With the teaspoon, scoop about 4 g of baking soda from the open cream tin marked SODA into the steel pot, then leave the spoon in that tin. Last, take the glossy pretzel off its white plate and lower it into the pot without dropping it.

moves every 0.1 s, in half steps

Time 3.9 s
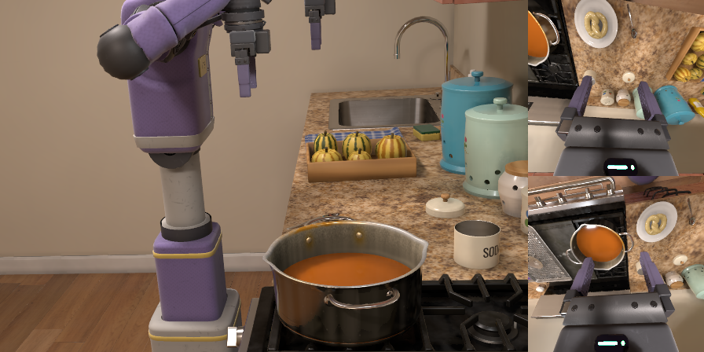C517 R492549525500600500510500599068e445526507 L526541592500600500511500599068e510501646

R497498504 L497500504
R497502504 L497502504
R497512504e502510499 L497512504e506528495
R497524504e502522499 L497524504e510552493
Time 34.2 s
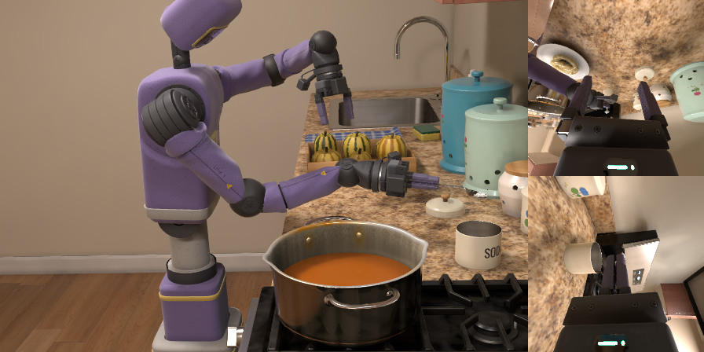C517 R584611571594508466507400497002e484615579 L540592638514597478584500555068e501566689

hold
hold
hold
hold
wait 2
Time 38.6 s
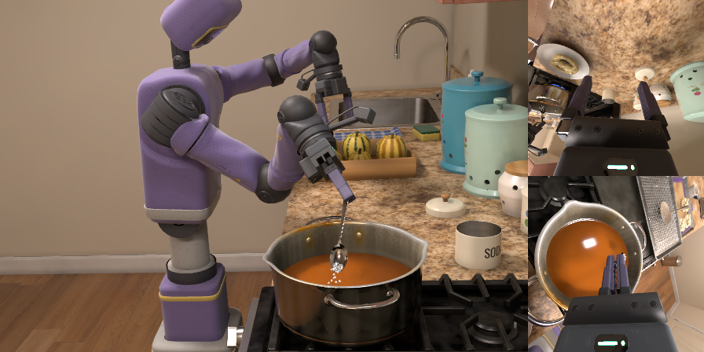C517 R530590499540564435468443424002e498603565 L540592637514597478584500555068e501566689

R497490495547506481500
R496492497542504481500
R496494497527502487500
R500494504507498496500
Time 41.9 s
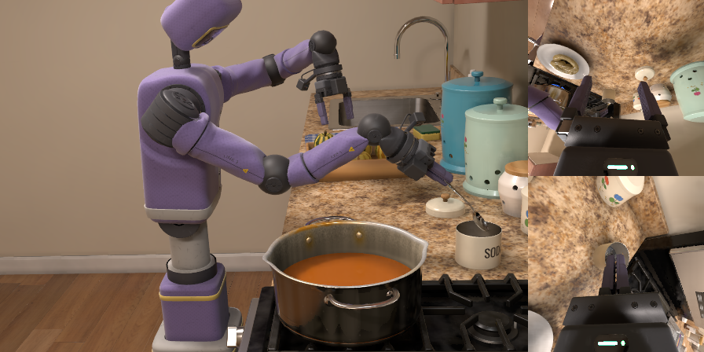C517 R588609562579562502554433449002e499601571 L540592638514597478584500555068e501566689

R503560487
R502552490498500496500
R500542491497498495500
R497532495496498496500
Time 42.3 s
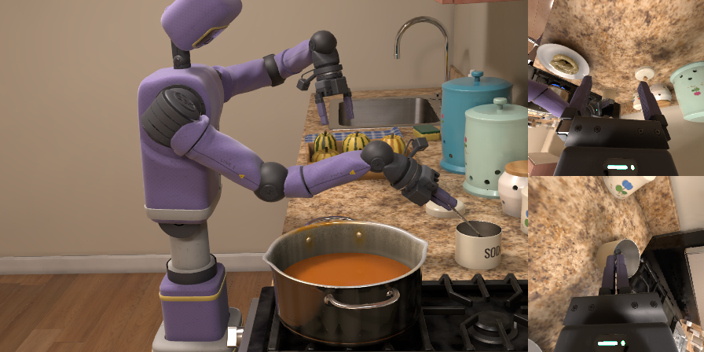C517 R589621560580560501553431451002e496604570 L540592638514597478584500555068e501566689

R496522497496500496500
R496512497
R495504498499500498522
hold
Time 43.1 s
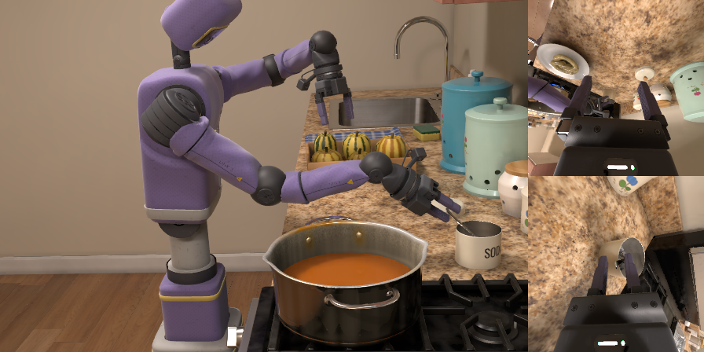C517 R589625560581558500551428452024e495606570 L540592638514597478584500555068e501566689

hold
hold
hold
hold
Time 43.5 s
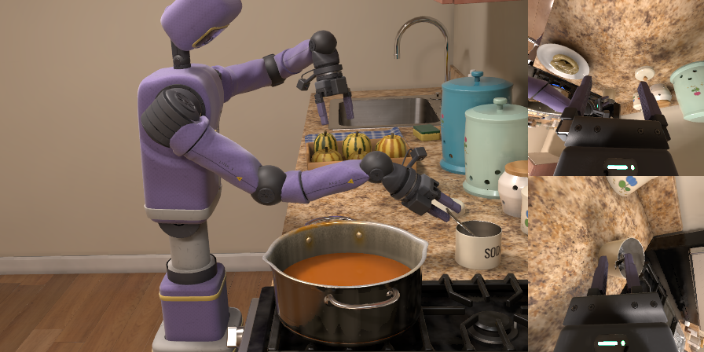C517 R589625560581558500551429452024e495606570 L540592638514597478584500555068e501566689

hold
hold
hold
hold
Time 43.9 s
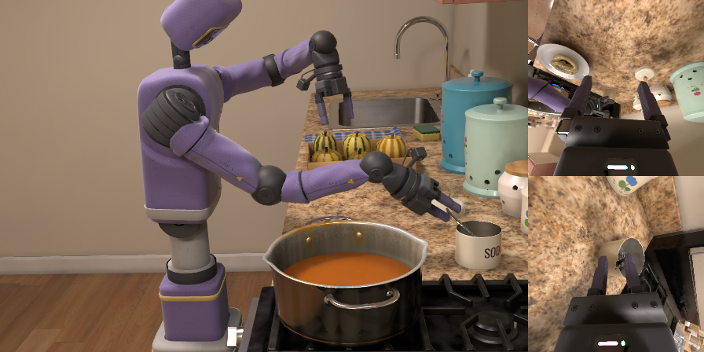C517 R589624560581558500551429452024e495606570 L540592638514597478584500555068e501566689

R470480497
R445464498498500501512
R439468503494492505500
R443482510486480512500
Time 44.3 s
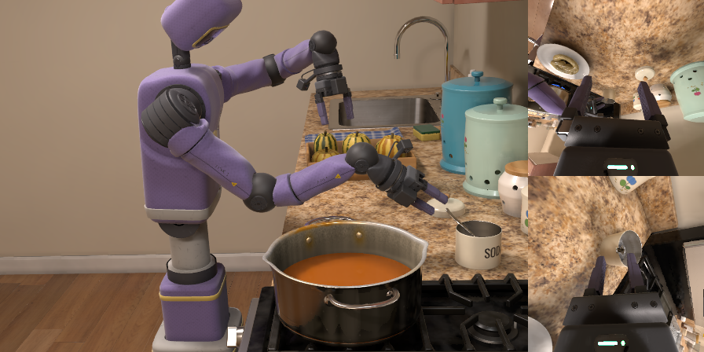C517 R580619561581559501553428455036e490611572 L540592638514597478584500555068e501566690

R445500516473468518500e488512479
R446512518463458525500
R444516514460454527500
R442516509460452528500
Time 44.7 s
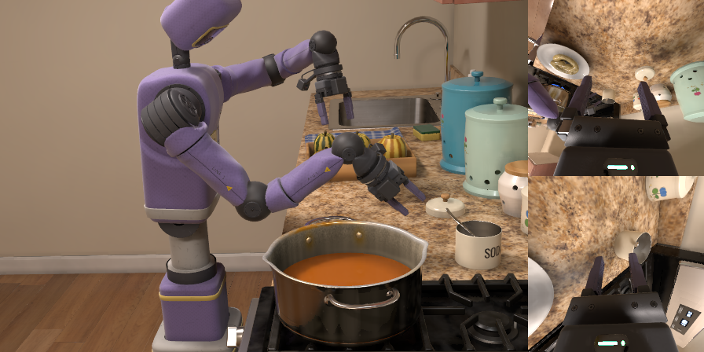C517 R569621564569572505572432491036e487614568 L540592638514597478584500555068e501565689

R439514503460450528500
R438512501462448528500
R436514502467446528500
R437514504470446526500
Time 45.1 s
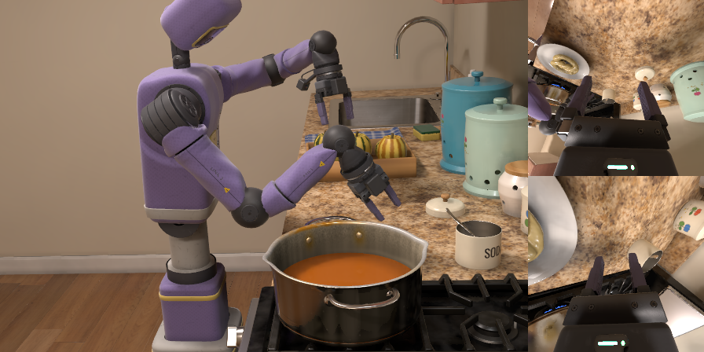C517 R556624566551586506579451537036e486615561 L540592638514597478584500555068e501566689

R436516507473444527500
R436518509476442528500
R435516512479440526500e497494462
R433516513482440527500e499480429
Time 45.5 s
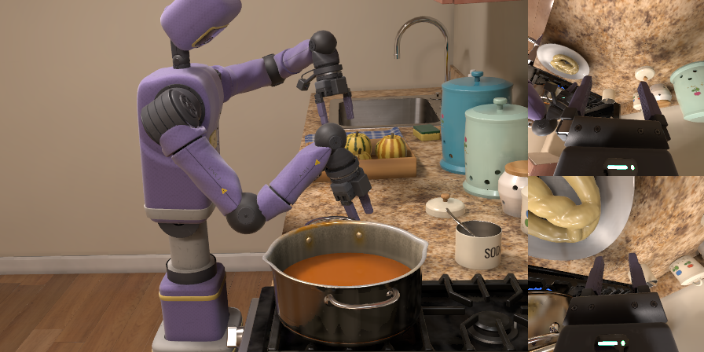C517 R543627568531595506561475575036e483615555 L540592638514597478584500555068e501566689

R430516508483440529500e502464414
R428514500486440529500e504458422
R429510492486438529500e504456436
R435508490487442529500e505458451
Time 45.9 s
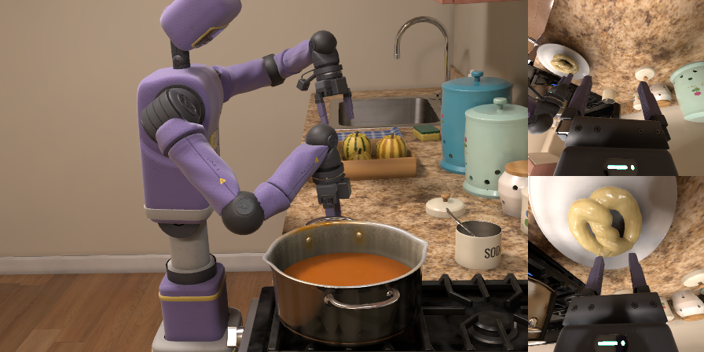C517 R528631569509600503524495597036e483607538 L540592637514597478584500555068e501566689

R458504492494464519500e505472473
R482500495e505490491
hold
hold
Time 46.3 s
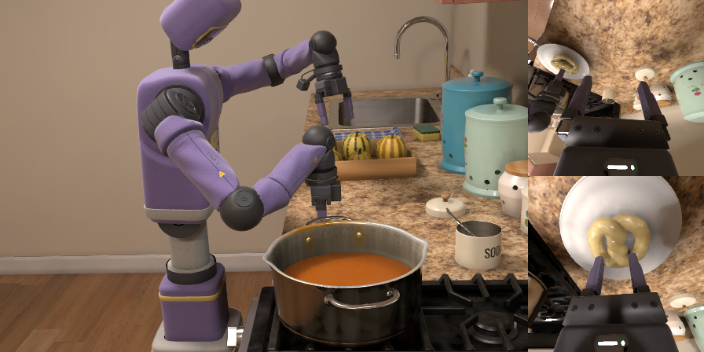C517 R523631568500600500508500600036e483604534 L540592637514597478584500555068e501566689

hold
hold
R498500501
hold
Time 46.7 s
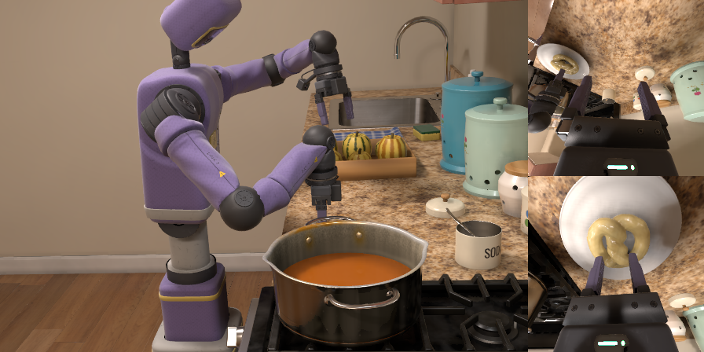C517 R523631568500600501508499600036e483604534 L540592637514597478584500555068e501566689

R496498502
hold
hold
hold
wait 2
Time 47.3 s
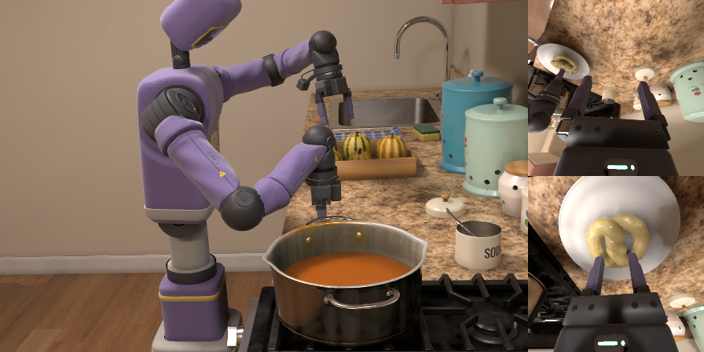C517 R523631569500600501508499600036e483604534 L540592637514597478584500555068e501566689

hold
hold
hold
R499522498e498496496
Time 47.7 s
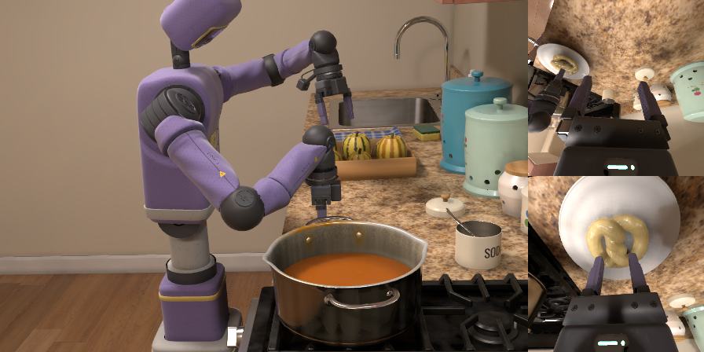C517 R523631568500600501508499600036e483604534 L540592637514597478584500555068e501566689

R499544498498500501500e496496491
R496542497e497494490
R496532497e497494490
R497528499e498498496
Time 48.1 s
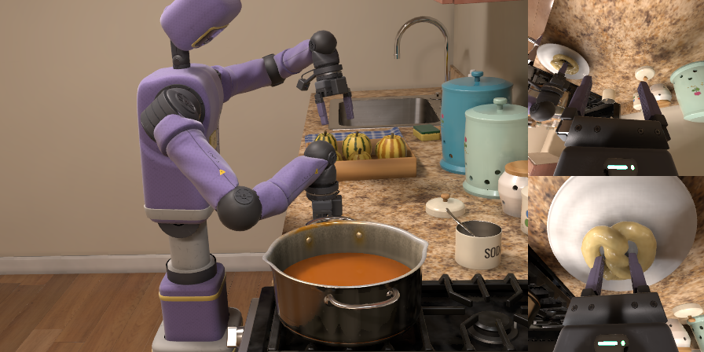C517 R523640568499600500508500600036e482603532 L540592637514597478584500555068e501566689

R497526499
R497516499
hold
hold
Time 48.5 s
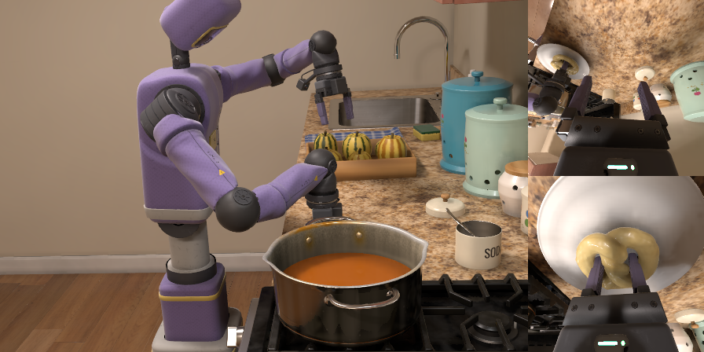C517 R523644568500600499508501600036e481604532 L540592638514597478584500555068e501566689

R497500499502500499497
hold
hold
R497500499500500500496
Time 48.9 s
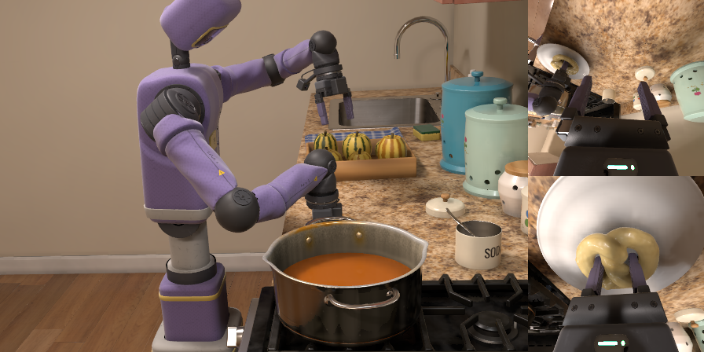C517 R523644568500600500508500600036e481604532 L540592637514597478584500555068e501566689

hold
hold
R498498501500500500497
hold
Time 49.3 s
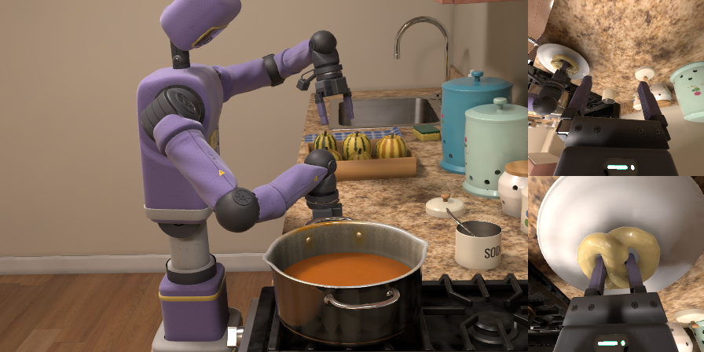C517 R523644568500600500508500600030e481604532 L540592637514597478584500555068e501566689

R497500499500500500497
hold
R497500499500500500497
hold
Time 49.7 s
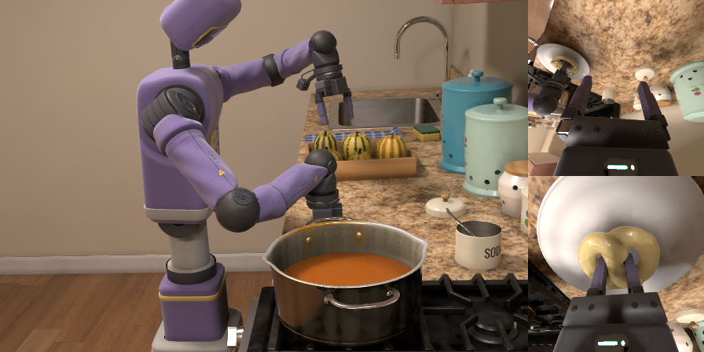C517 R523644568500600500508500600025e481604532 L540592637514597478584500555068e501566689

R497496499
R497480499
R498462501502500499497e513480494
R498440501502500499496e522462487
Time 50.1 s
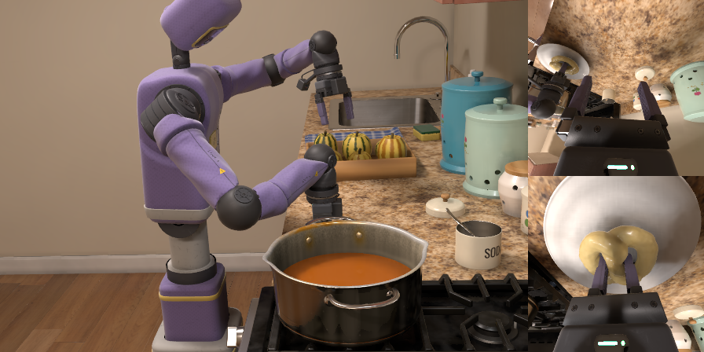C517 R523640568500600500508500600023e482602531 L540592637514597478584500555068e501565689

R497424499500500500500e528450484
R497416499e530444485
R496414500e530438489
R497414499e527436491
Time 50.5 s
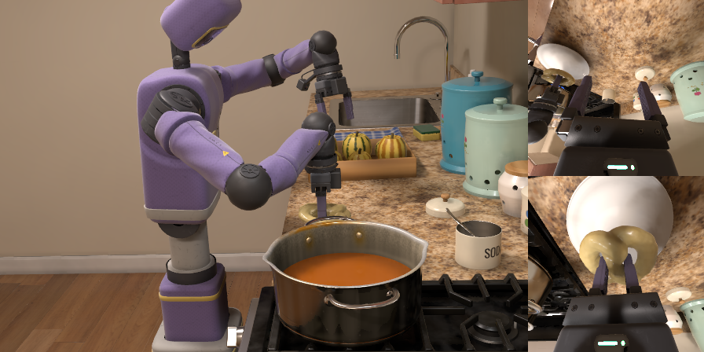C517 R523622568500600500508500600022e488590527 L540592637514597478584500555068e501566689

R498420501e522440496
R497450499e513464498
R497482499e508484503
hold
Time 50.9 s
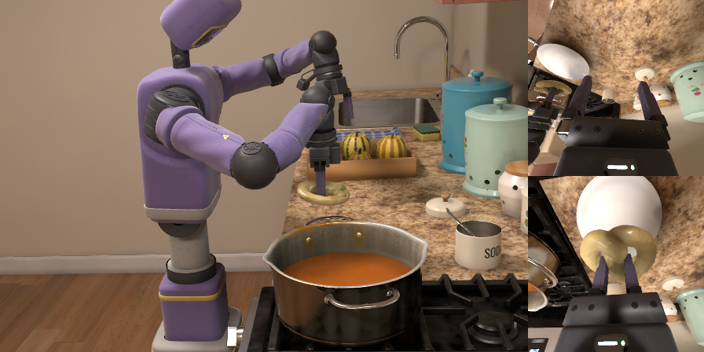C517 R523611568500600500508500600021e491581526 L540592637514597478584500555068e501566689

R497498499500500500497
R496498500500500500496
hold
R498498501
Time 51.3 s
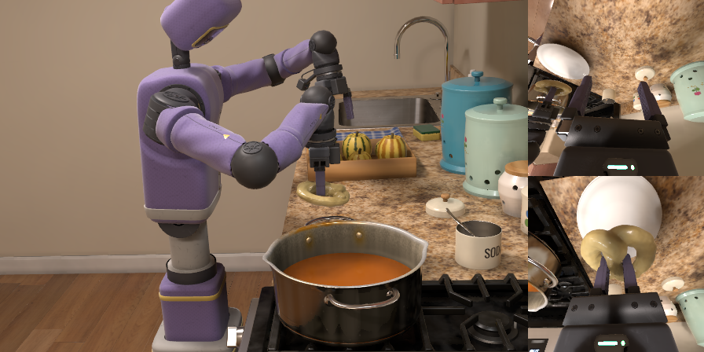C517 R523611568500600500508500600019e491581526 L540592637514597478584500555068e501566689

hold
hold
R498466483e499468489
R498432465e494434479
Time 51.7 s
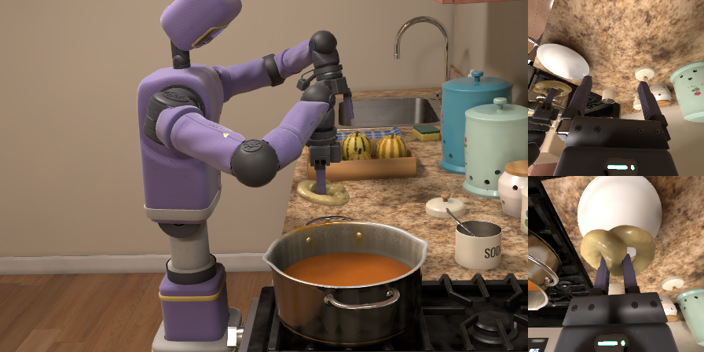C517 R524609567500600500508500600018e490578525 L540592637514597478584500555068e501566689

R498426454e487432478
R498436450e477442476
R498454436e469450473
R500472422e459462471 Le506504495
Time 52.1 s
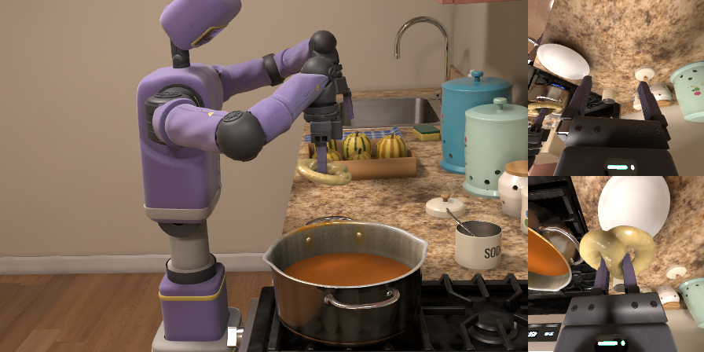C517 R524595555500600500508500600018e485565519 L540592637514597478584500555068e501565689

R500486411500500500497e458480474
R501494403499500498496e463494478
R501498402499500498509e466502481
R500500400497500499497e476504487
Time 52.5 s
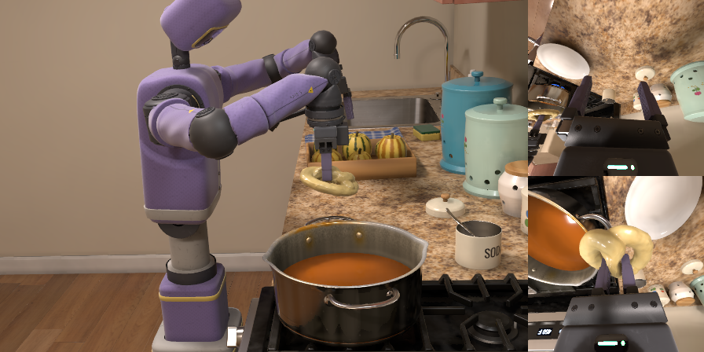C517 R524593535500600501508499600015e475563513 L540591637514597478584500555068e501566689

R501500399e480502492
R501500402
R501498403
R500502406
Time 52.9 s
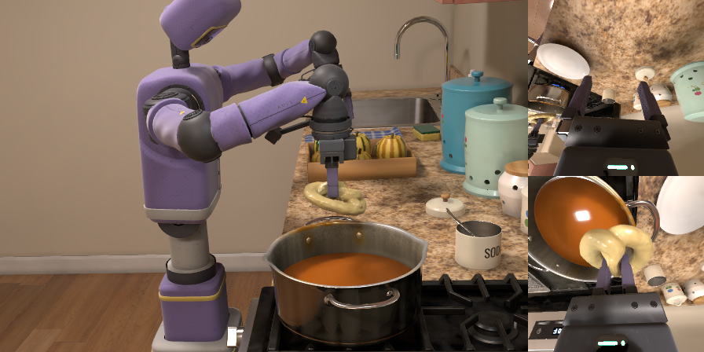C517 R525593513500600501508499600014e471563511 L540592637514597478584500555068e501566689

R500512420
R499524436
R498536456
R498548474
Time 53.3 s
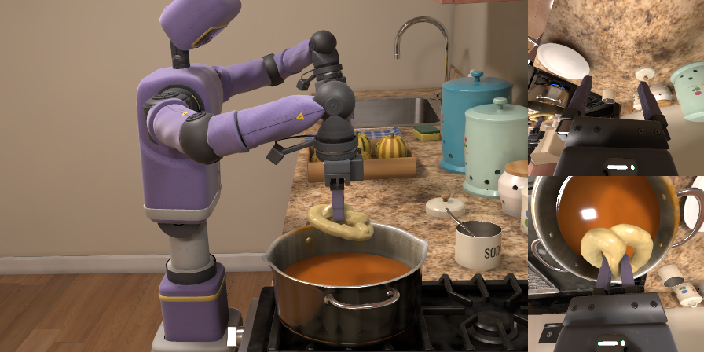C517 R525599498500600501508499600014e472564512 L540591637514597478584500555068e501565689

R499556489
R499562498
R496566502
R496564502
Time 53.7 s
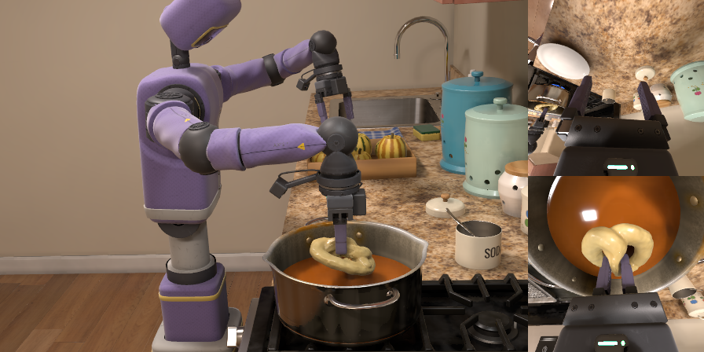C517 R525613496500600500508500600014e471569511 L540592637514597478584500555068e501565689

R497552504
R497538504
R497530504
R497524504
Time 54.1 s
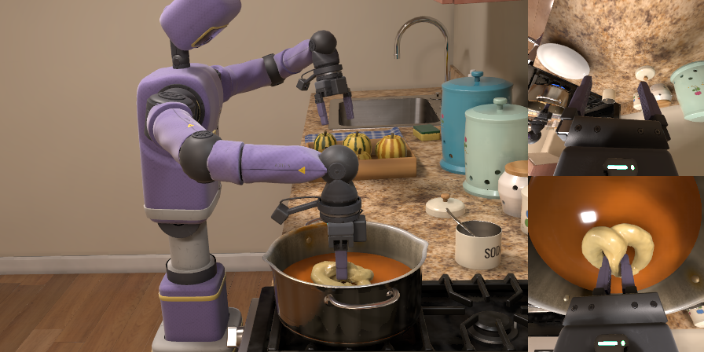C517 R525623496500600500508500600013e471572511 L540591637514597478584500555068e501565689

R497514504
hold
hold
hold
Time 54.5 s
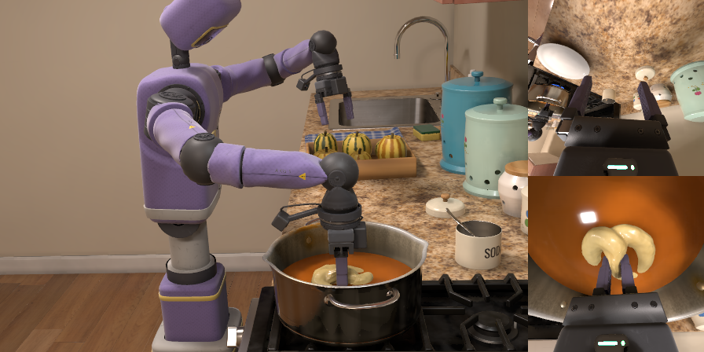C517 R526625496500600500508500600013e471573511 L540592637514597478584500555068e501565689

hold
hold
R496496506
hold
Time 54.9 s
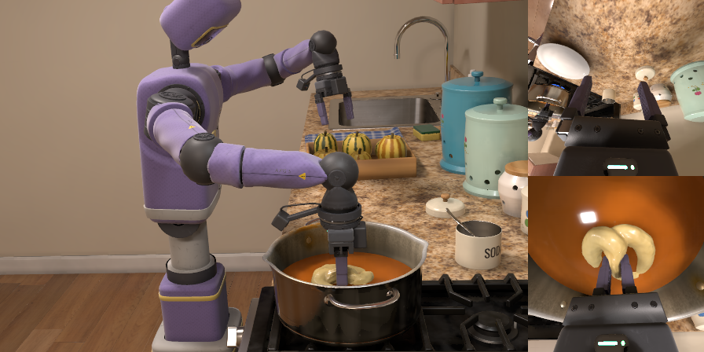C517 R525625496500600500508500600013e471572511 L540592637514597478584500555068e501566689

hold
hold
hold
hold
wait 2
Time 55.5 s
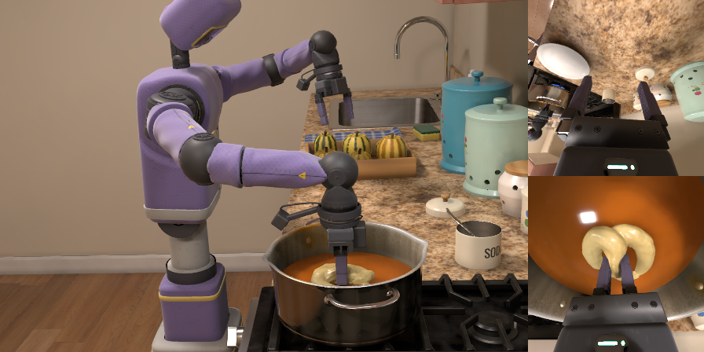C517 R525625496500600500508500600013e471572511 L540592637514597478584500555068e501566689

R497498504500500500517
R496496502
R496480502
R497460504
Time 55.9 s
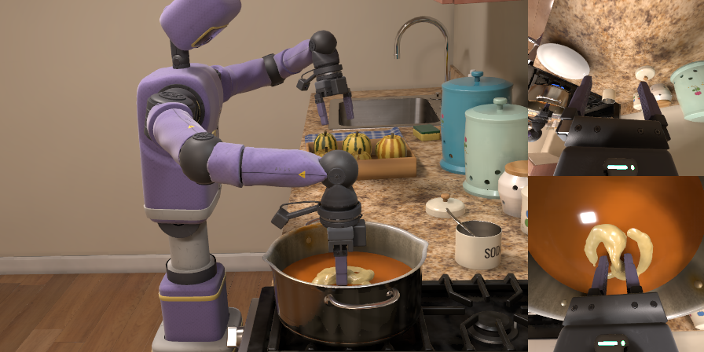C517 R525623496500600500508500600030e471572511 L540592637514597478584500555068e501566689

R497452504
R494450505500500500538
R488440512
R480430519
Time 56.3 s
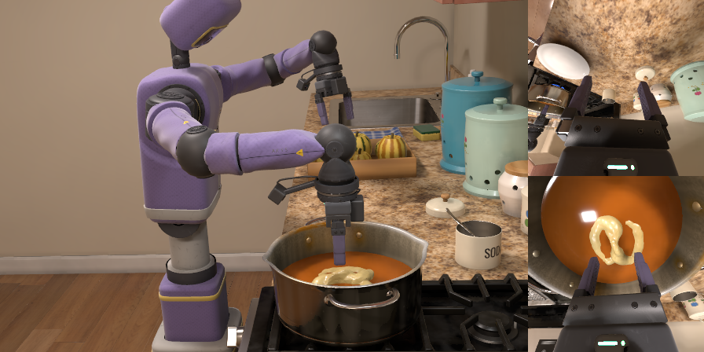C517 R525612497500600500508500600059e469569511 L540592637514597478584500555068e501566689

R476426523
R476424523
R476424523
R478428522
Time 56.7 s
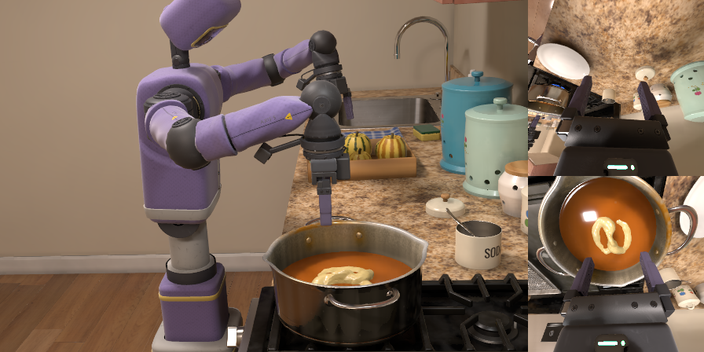C517 R520595501500600500508500600068e466565510 L540592637514597478584500555068e501566689

R485456514
R493486508
R497498504
hold
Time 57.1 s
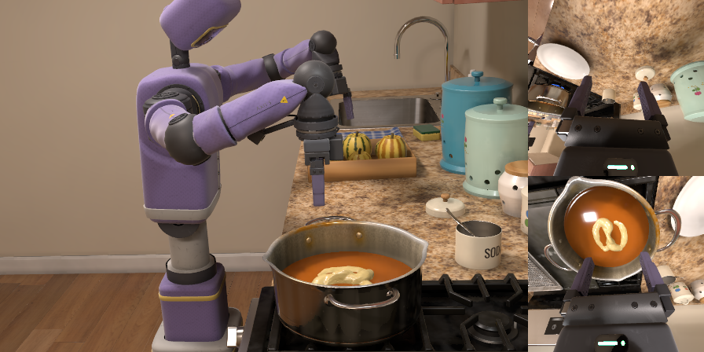C517 R518590503500600500508500600068e466563510 L540592637514597478584500555068e501566689

hold
hold
hold
hold
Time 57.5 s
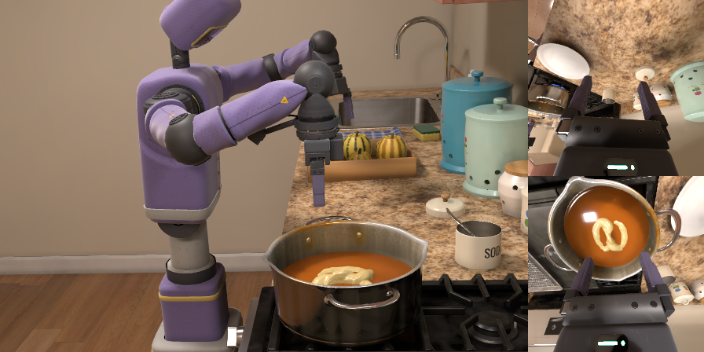C517 R518590503500600500508500600068e466563510 L540592637514597478584500555068e501566689

hold
hold
hold
hold
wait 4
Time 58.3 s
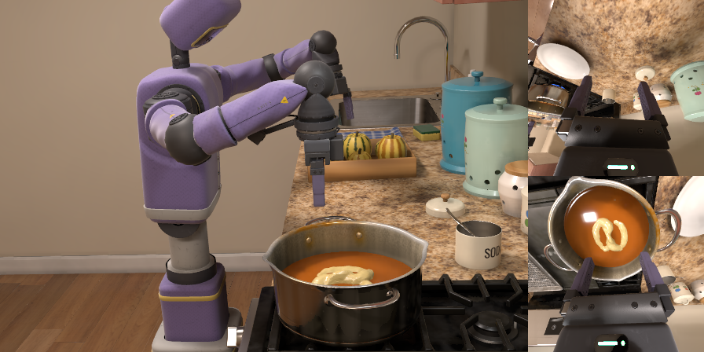C517 R518590503500600500508500600068e466563510 L540592637514597478584500555068e501566689

done
